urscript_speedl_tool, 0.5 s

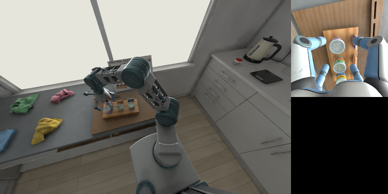R -298 622 414, -5 100 4, 64 0 77, 100, tips 0 -59 157, 59 0 157, 0 59 157, -59 0 157. Base. Camera 764, 0 79 61, 100 0 0

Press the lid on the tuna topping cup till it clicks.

speedl(in_tool([-0.020, 0.096, -0.129, 0.01, 0.35, -0.01]), a=5)
rq_move(95)
set_thumb([0.000, 0.000, 0.000])
set_index([0.000, 0.000, 0.000])
set_middle([0.000, 0.000, 0.000])
set_ring([0.000, 0.000, 0.000])
set_base([0.000, 0.000, 0.000])
